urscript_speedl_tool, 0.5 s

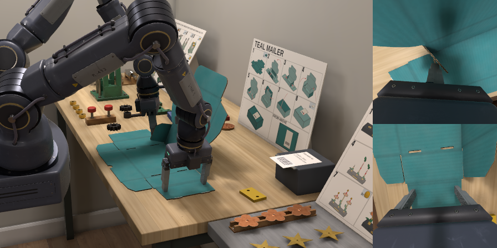R -3 623 1330, -10 97 23, 92 0 40, 100. L -99 596 1644, 12 99 -2, -4 -1 -100, 0. Base. Camera 640, 0 33 95, 100 0 0

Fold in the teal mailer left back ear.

speedl(in_tool([-0.001, 0.000, 0.000, 0.00, 0.00, 0.00]), a=5) # right
rq_move(23) # right
speedl(in_tool([0.051, 0.047, 0.034, 0.05, -0.18, -0.83]), a=5) # left
rq_move(254) # left
set_base([0.000, 0.000, 0.000])
